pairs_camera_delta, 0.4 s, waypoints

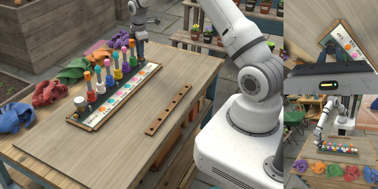R -8 -200 1359, 4 79 61, 35 56 -75, 29. Base. Camera 752, -4 -80 -61

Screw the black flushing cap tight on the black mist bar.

position x=+1 y=-1 z=-1 rotation rx=-0.6 ry=-12.7 rz=-9.6 grip=+10 | base forward=+0 left=+0 turn_left=+0.0
